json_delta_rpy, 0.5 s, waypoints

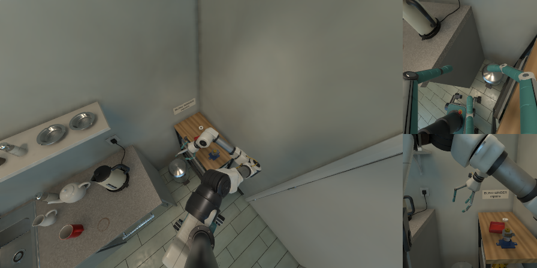R 355 -334 235, 52 32 -80, -31 -80 -52, 88, tips 0 -50 200, 44 25 200, -44 25 200. Base. Camera 6 -69 1197, 28 -44 -85, -85 -53 0

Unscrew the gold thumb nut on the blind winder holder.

{"arm": {"position": {"x": -99.0, "y": -112.4, "z": -36.1}, "rotation": {"roll": -1.4, "pitch": 26.8, "yaw": -61.3}, "grip": 0.26, "thumb": {"thumb_x": 0.0, "thumb_y": 22.8, "thumb_z": 0.0}, "index": {"index_x": -20.5, "index_y": -11.5, "index_z": 0.0}, "middle": {"middle_x": 20.3, "middle_y": -11.5, "middle_z": 0.0}}, "base": {"forward": 0.2, "left": 0.1, "turn_left": 0.0}}
